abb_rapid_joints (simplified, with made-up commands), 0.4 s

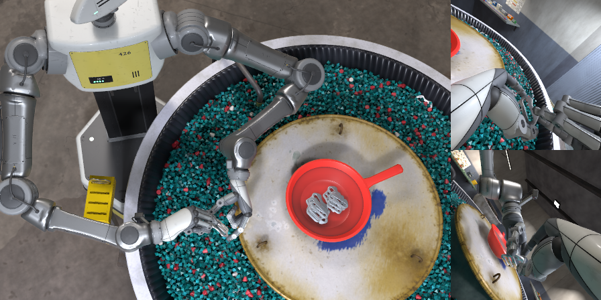R joints 66 28 -72 80 -14 27 58, 621 195 289, 24 75 -62, -35 66 67, 8, tips 16 33 134, 17 68 136, 7 47 80, -11 43 71. L joints 24 67 -42 131 8 -50 150, 626 224 272, 50 -77 -40, -78 -60 18, 44, tips 12 -10 134, 17 -92 136, 7 -48 70, -11 -46 62. Torso joints 773. Base. Camera 1008 78 1885, -35 12 -93, 20 98 5
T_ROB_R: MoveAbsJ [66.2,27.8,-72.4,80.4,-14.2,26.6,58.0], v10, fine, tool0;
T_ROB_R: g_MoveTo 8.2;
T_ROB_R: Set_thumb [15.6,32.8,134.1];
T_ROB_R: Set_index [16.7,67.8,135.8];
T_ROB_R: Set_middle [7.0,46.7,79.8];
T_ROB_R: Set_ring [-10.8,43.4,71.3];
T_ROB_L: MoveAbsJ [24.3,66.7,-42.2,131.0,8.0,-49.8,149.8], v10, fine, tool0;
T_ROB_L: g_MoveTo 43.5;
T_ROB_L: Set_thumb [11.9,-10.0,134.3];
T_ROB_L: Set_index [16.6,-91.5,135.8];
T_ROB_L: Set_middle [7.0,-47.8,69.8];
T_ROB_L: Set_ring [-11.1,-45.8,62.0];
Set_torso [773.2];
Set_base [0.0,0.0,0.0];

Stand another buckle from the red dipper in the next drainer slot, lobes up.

T_ROB_R: MoveAbsJ [66.2,26.5,-72.6,78.8,-14.1,26.7,57.4], v30, fine, tool0;
T_ROB_R: g_MoveTo 0.0;
T_ROB_R: Set_thumb [16.9,38.4,134.1];
T_ROB_R: Set_index [17.6,57.7,135.9];
T_ROB_R: Set_middle [7.0,46.3,79.3];
T_ROB_R: Set_ring [-10.8,43.5,71.1];
T_ROB_L: g_MoveTo 28.4;
T_ROB_L: Set_thumb [11.7,-15.5,134.2];
T_ROB_L: Set_index [16.1,-86.3,135.8];
T_ROB_L: Set_middle [7.0,-47.4,70.1];
T_ROB_L: Set_ring [-11.1,-45.8,61.9];
Set_base [0.1,0.0,0.0];
